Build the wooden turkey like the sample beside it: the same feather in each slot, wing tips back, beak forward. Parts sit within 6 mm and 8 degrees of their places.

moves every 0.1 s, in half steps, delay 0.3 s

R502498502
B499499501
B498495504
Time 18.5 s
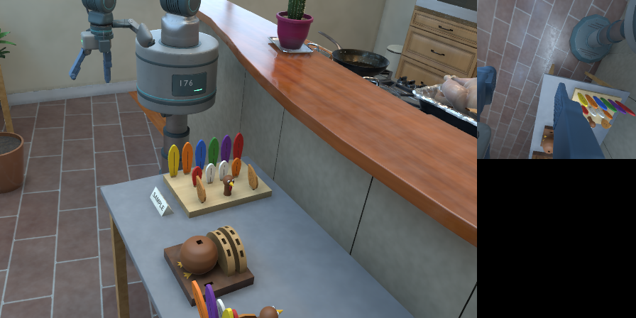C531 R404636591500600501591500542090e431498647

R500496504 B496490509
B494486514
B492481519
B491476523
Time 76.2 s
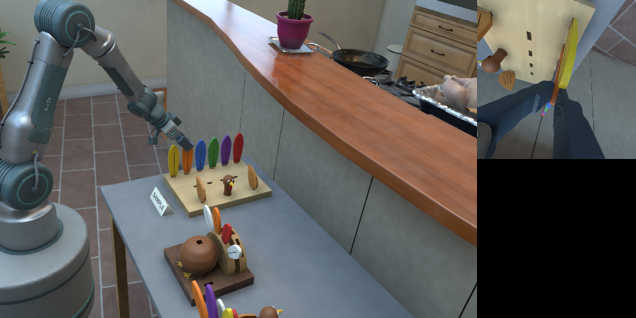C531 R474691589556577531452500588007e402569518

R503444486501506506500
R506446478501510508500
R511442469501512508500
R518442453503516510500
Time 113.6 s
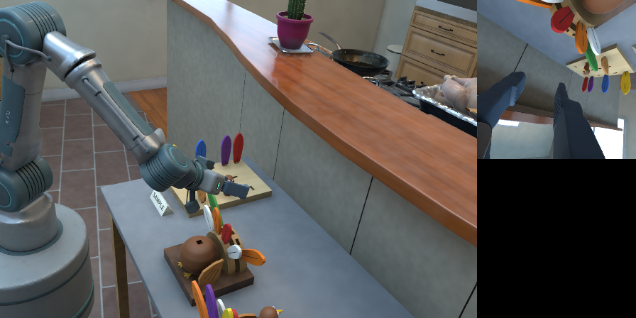C531 R506655488546557568415504553054e404563470

R494550602494466503500
R492550602492466503500
R492550600492466501500
R492548600494466501500
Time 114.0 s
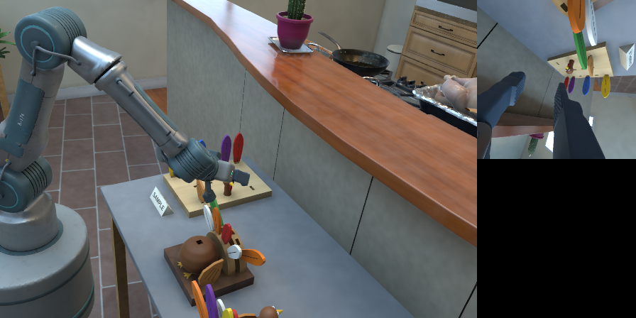C531 R505665510525562574405504529054e415566474

R494546600494468503500
R494546600494470503500
R494546598496472502500
R494548596496472502500
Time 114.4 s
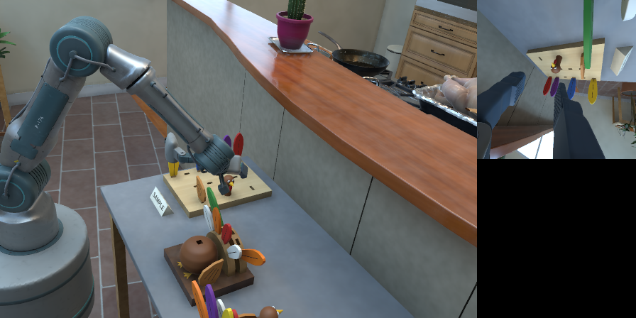C531 R504676532505567574400503504054e427572482

R495546590496476502500
R494544578496480502500
R493538556498486500500
R496532530
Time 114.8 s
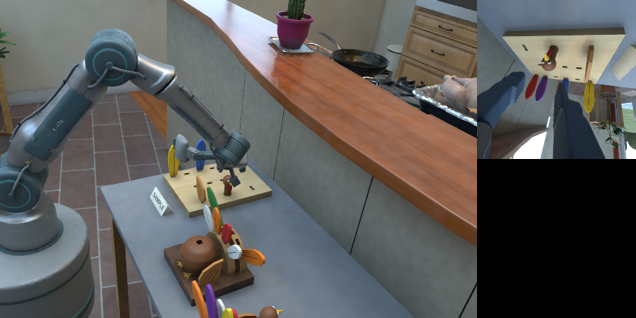C531 R503686551490570571401501485054e436579490

R497522512500498500500
hold
hold
hold
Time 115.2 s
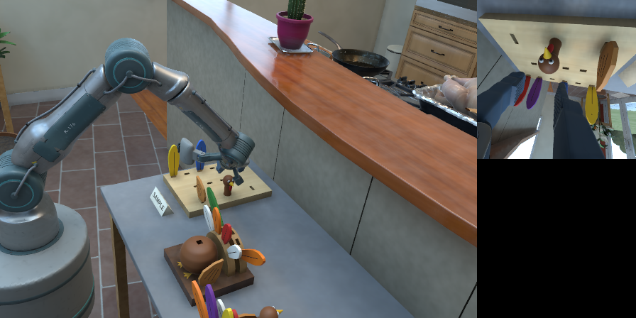C531 R502695561483571569403500476054e444586498

hold
hold
hold
R498496498
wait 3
R498520498
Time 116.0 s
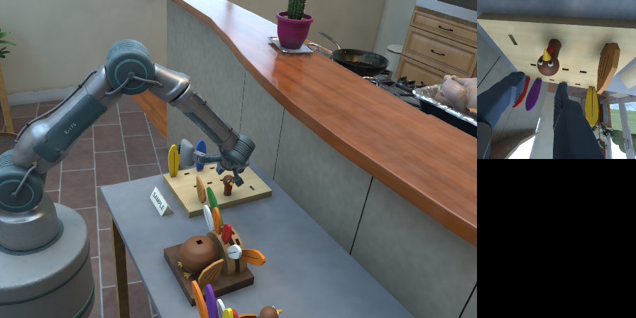C531 R502695561483571569403499476054e444587498

R498544498500502500500
R498550498
R498538500
R498528498
R500520500500500500460
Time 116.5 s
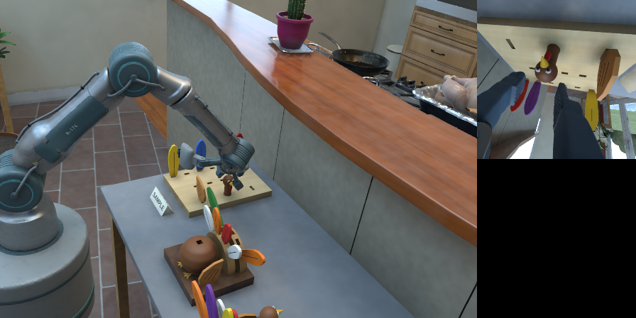C531 R503702561483571569403499477054e447590499

R504508500500500500460
R506500502500500500460
R504496500500500500464
hold
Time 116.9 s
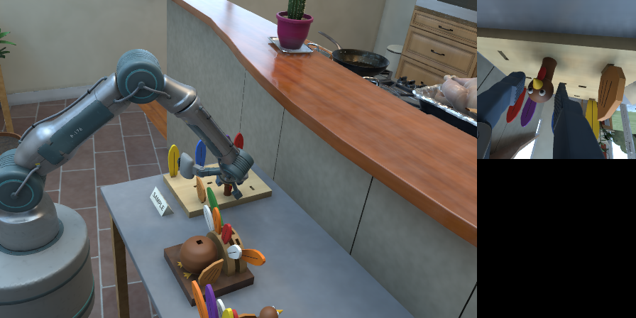C531 R503708561483571569403499477044e450593499

hold
hold
hold
hold
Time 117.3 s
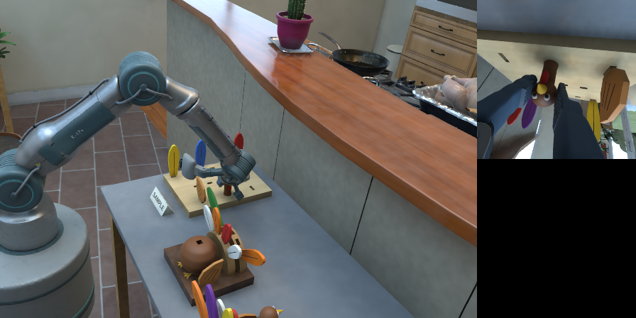C531 R504708561482571569403498477035e451594500

R498472500
R498442498500502498500
R496414496500508498500
R497398492500514500500
R498392480502524502500
R495398467502532502500
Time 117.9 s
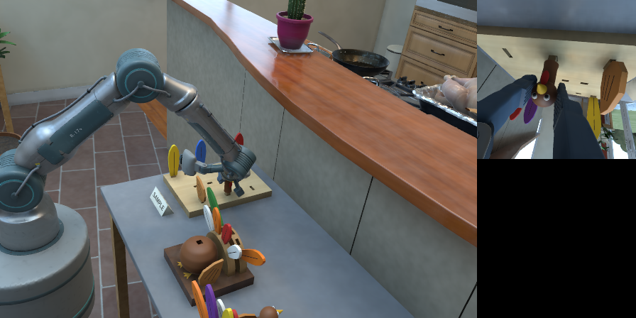C531 R504700561484571569402499478035e445588498

R494410453502536500500
R491424443500536500500
R490444433502536502500
R488460425502536502500
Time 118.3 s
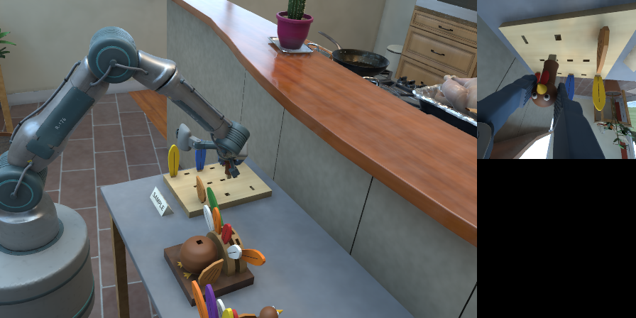C531 R503679556498570571400498498035e429574492

R489470421500536500500
R487474421500536500500
R487478421500536502500
R487480421500536502500
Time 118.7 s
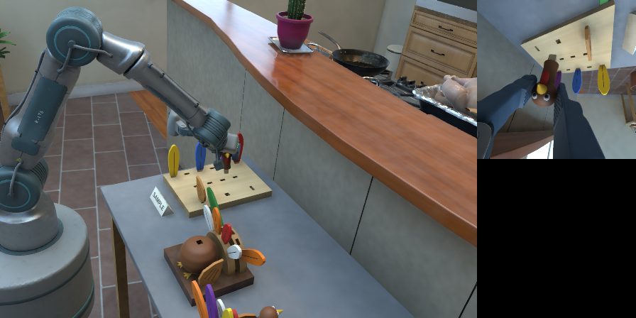C531 R502669543514570570403497523035e417567486

R486480423500538500500
R487478421500538500500
R487478419498536502500
R487480419498536502500
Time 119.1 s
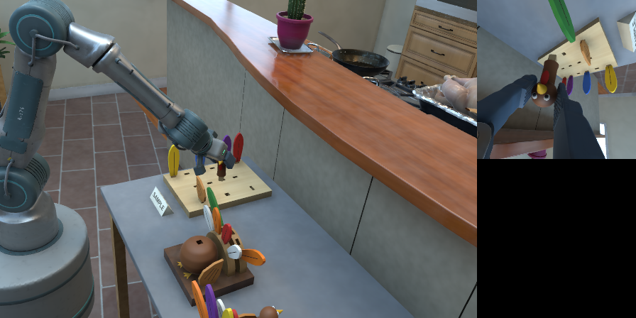C531 R499664524535569563414496551035e399561480

R487480419500538502500
R485480416500538500500
R485488412500536500500
R485500410500536502500
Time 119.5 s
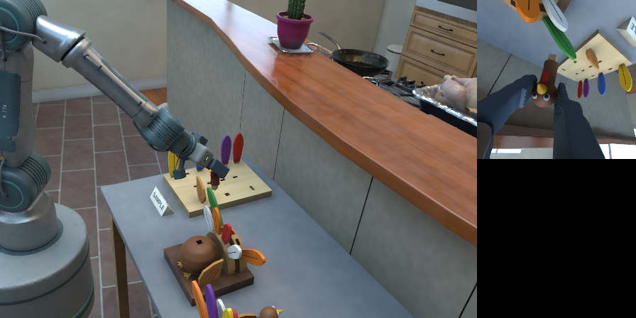C531 R497659507550570551432495573035e386559479

R487528419500536502500
R490552433498534500500
R494562453498530500500
R496558472500524502500
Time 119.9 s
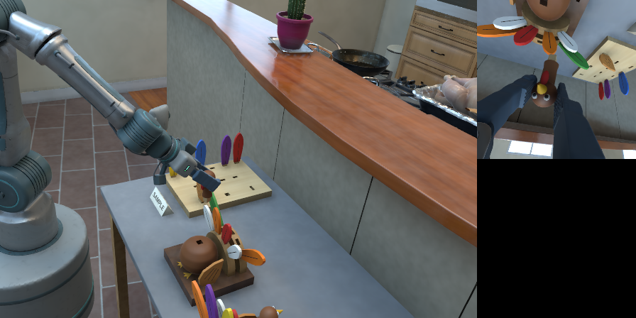C531 R494658490560570538451494587035e379558479

R495548486500516502500
R497538492500510500500
R496526496500506500500
R498518498
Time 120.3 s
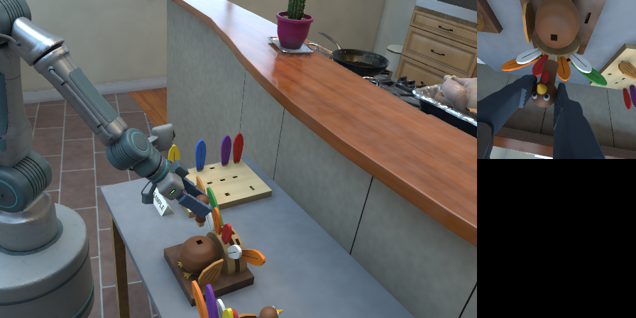C531 R493670479567570524472494596035e383558478

R498508500
R498502500
hold
hold
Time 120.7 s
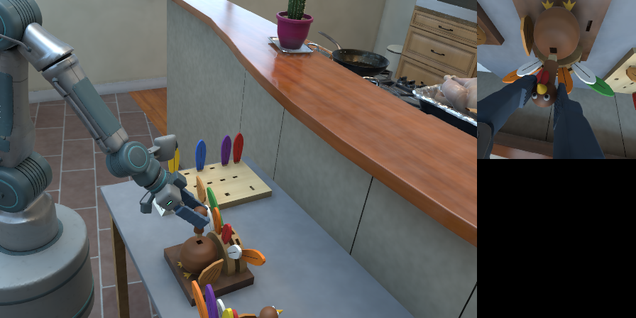C531 R493677478568571520477494597035e389559477

R502504498498502500500
R504510496
R504510496
R500508498
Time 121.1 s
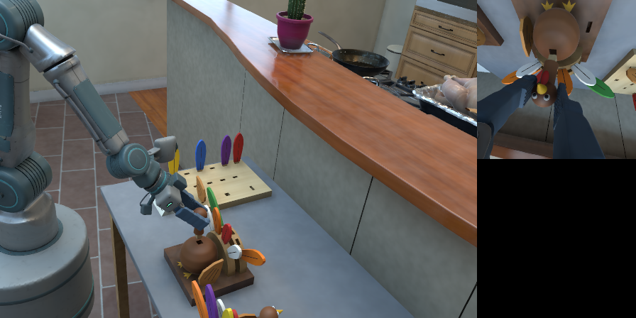C531 R493678478568571520477495597035e390559477

R496510500
R496514500
R498516500
R498518498
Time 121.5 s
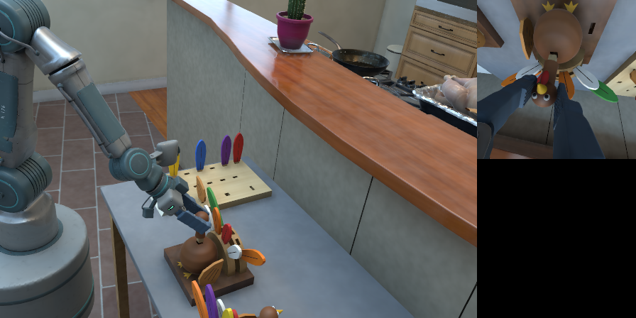C531 R494681478568571519477495597035e393560476

R498516500
R498514500
R498508500
R498502500500500498500
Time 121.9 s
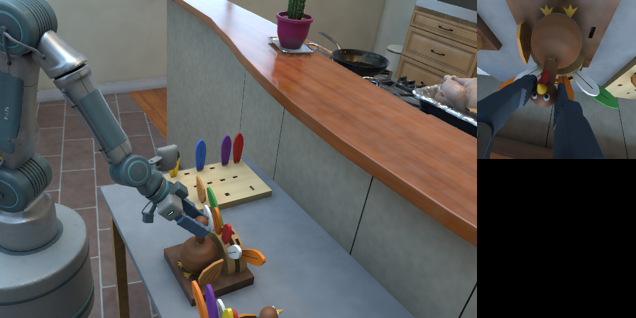C531 R494685478568571519478495597035e397561476

hold
hold
R498500498500500500519
hold
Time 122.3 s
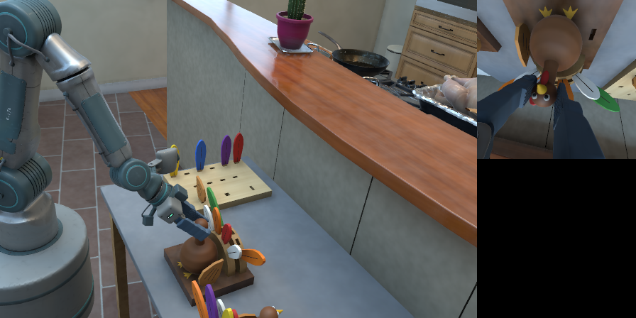C531 R494686478568570519477495597035e398561475

hold
R498498500
R496494502
R496474504
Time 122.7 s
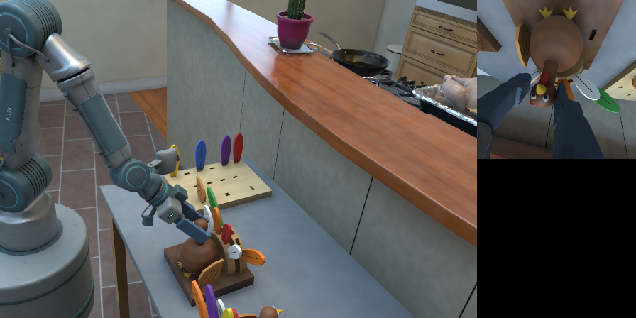C531 R494686478568570519477495597054e399561475

R496452504500500498500
R494436505
R495432512
R503432540504492498500
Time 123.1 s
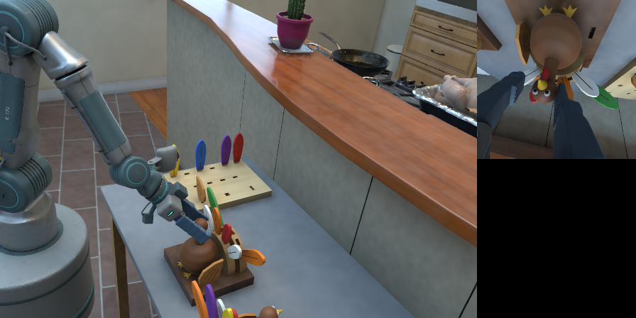C531 R494681478569570519477495597054e393560476

R510438573508484497464
R514460597510480501500
R517482608511478507500
R517498612511476513500
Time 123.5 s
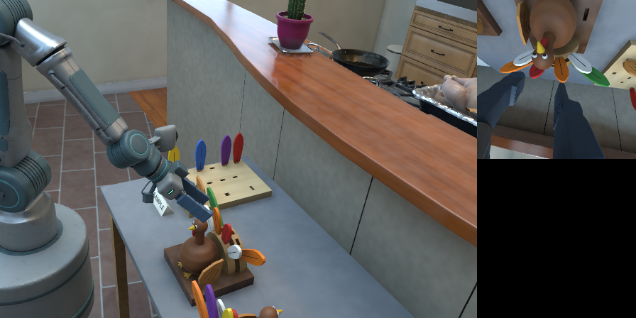C531 R494669484569569523474494596054e383558479

R515504612511476515500
R515506612509478517500
R515508612504480518500
R513508609500482518500
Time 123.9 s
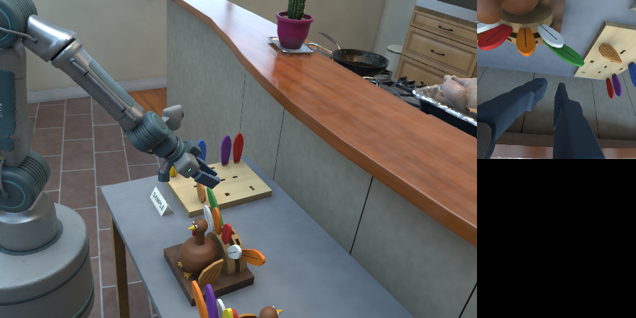C531 R498666507560571538460486590018e386559480

R513510609499482518500
R515508608497484518500
R515510608495488516500
R515508608491490513500
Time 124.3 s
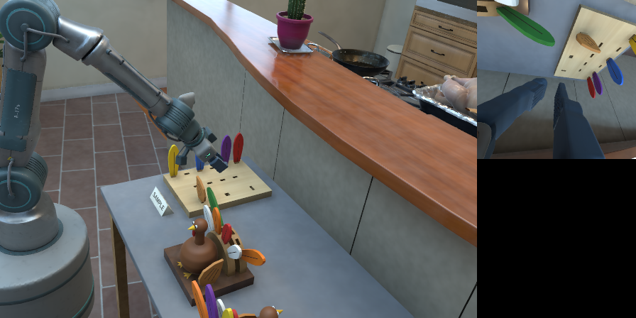C531 R502668531544577546450478584018e397561484

R515508606489492509500
R517508604488496505500
R517508604488498503500
R517508606488500501500
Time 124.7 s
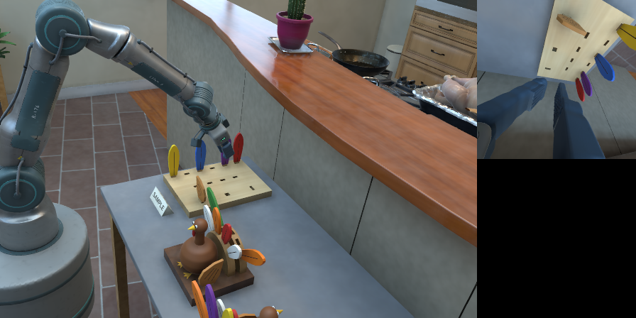C531 R506670554531584544446478581018e409565493

R519508604488504497500
R519506604489506493500
R519506604491506489500
R519506604493506487500
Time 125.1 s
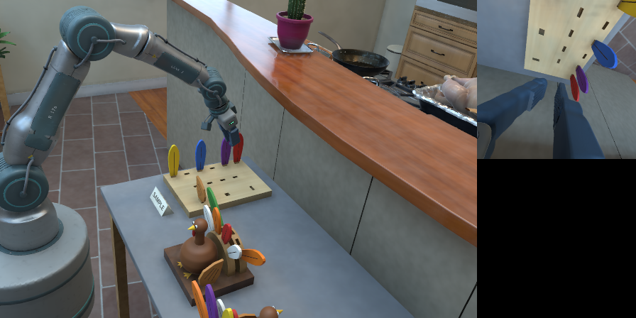C531 R510673577529589535446486583018e419571506

R522506602497508486500
R518508592499508486500
R516514576499506488500
R510518547501504492500
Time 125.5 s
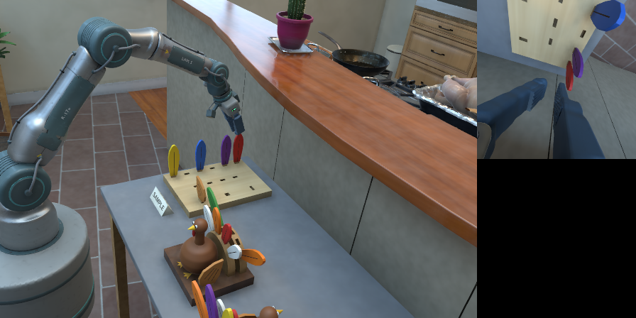C531 R515675600537589526449496586018e424581522

R506522521
R502512504
R500502500
hold
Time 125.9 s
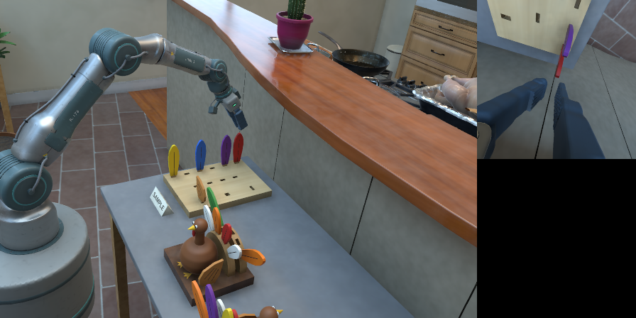C531 R519679614544587523453500588018e427590533

hold
R496522500498498500500
R498546502
R498554502500498500500
R498540500
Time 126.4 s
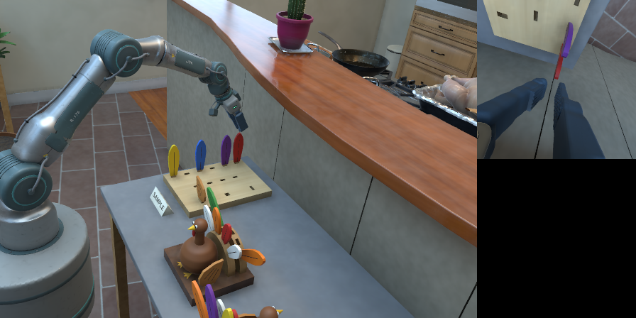C531 R519681614544586524452500588018e428592534

R498528496
R498518496500500500482
R498508496
R498500496
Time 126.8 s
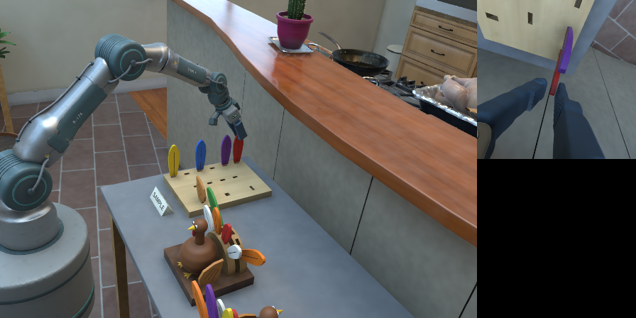C531 R519691614544587524451500587018e430595536

hold
R498496498
hold
hold
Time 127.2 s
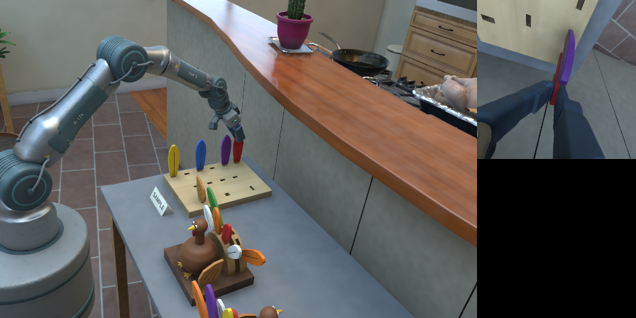C531 R519694614544587524451500587007e431596536

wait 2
R498470500
R496444496500502498500
R494422479498508496500
R492422457499516494500
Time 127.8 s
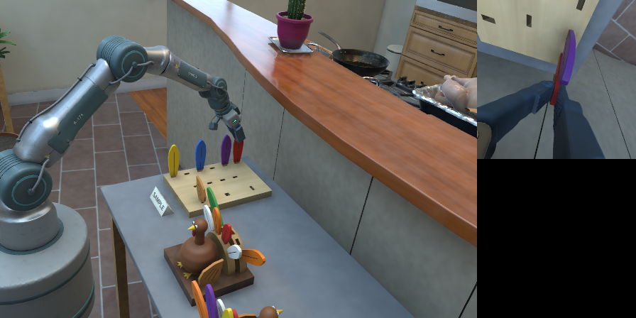C531 R519692614544587524451500587007e431595536

R490442431499526492500
R488468409497532490500
R486484403495536490500
R486486404495538490500
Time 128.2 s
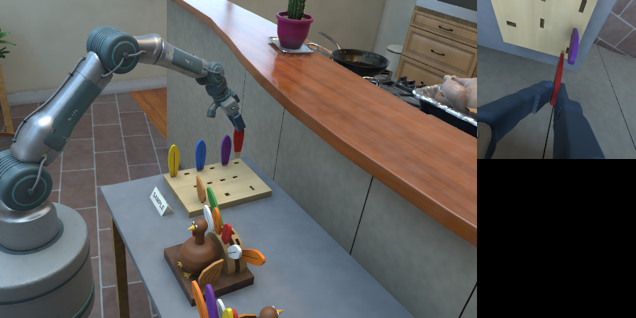C531 R518677605550585518462502592007e424586530

R486486408495538488500
R485486410495538488500
R487486415497538488500
R487486417497538488500
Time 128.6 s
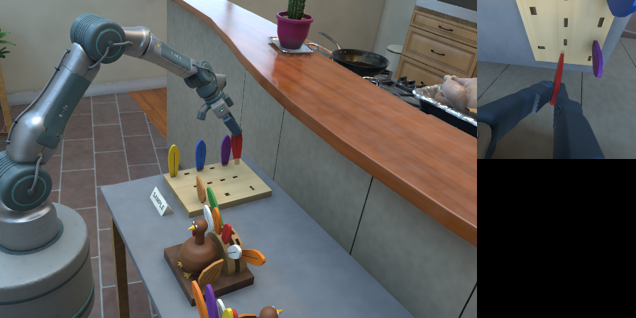C531 R516674585559581502488507599007e418578523

R487486417495538488500
R485486418495536490500
R485486418495536490500
R485486416497538488500
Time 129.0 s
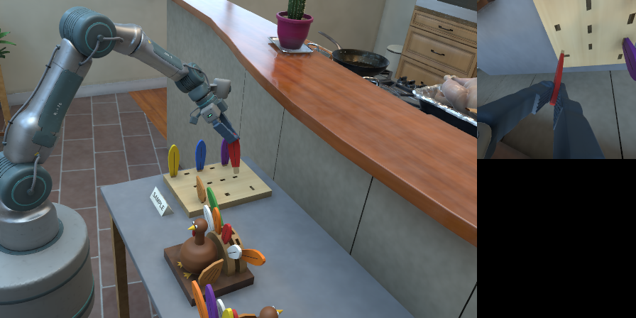C531 R514672569564576486513508599007e415575520

R485488416497538488500
R485488416495538490500
R483486416495538490500
R483486416495538488500
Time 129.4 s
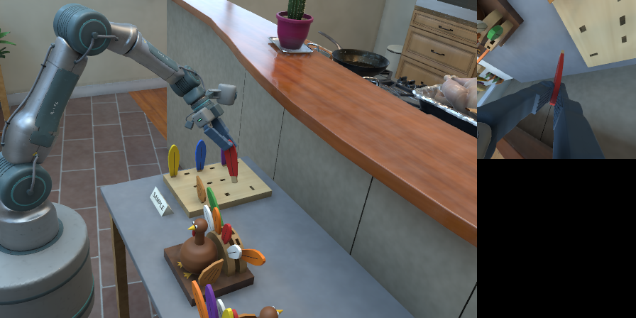C531 R510669549563569465542508590007e413572516

R481486412497538488500
R481484410497536490500
R480484406495536490500
R480484404495536490500
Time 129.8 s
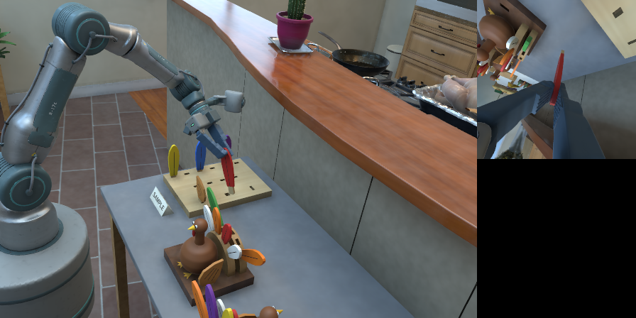C531 R507667531556563446566505575007e413571513

R482490408497534490500
R483496416497528492500
R491508443497518494500
R496518472498508498500
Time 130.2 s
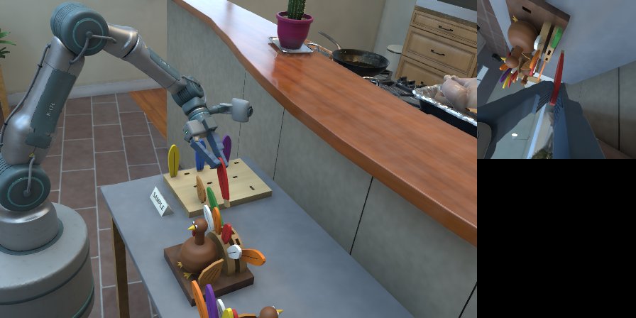C531 R504664513546558433582501558007e413570510

R499514490
R498504498500500500500
hold
hold
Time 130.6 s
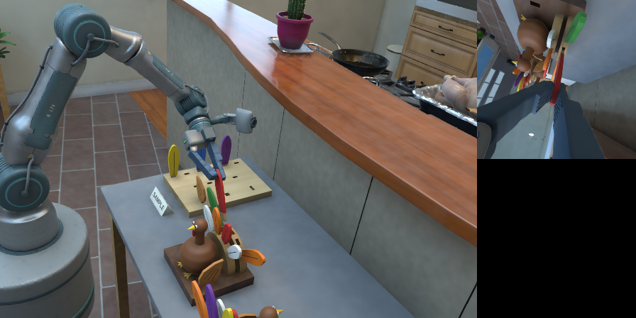C531 R503667503540556427588499548007e416571508

R502502496500502498500
R505508492500504498500
R505508492
R502506494
R500508494
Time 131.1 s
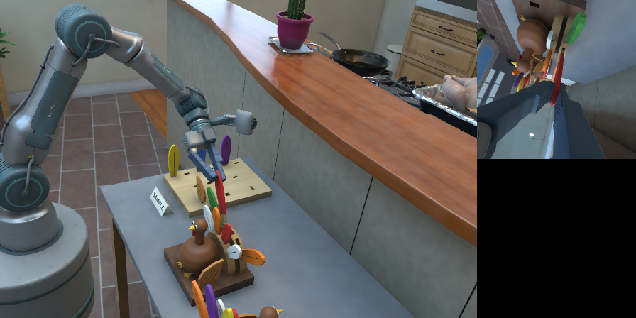C531 R504668502540556427588498547007e417571508

R501514492
R503518490
R503520488
R501518490
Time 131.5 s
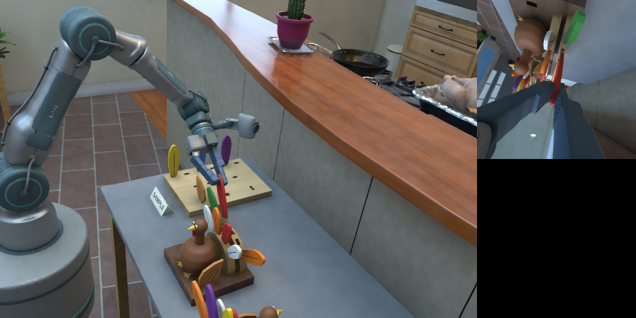C531 R504670501539556427589498546007e419572508

R501514492
R500508496
hold
R498500498
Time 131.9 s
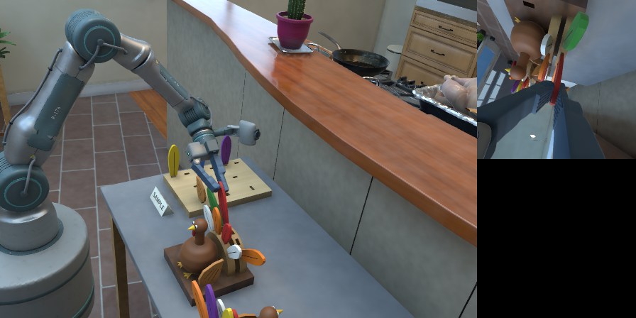C531 R506675499539556427589498546007e422574509

hold
R498500498502500500511
hold
hold
hold
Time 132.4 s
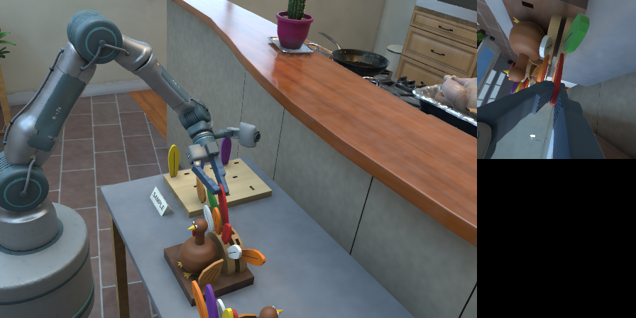C531 R506675499539555427589498546007e422574509

R496492500500500498500
R498468502
R500444504
R501426516500494500500
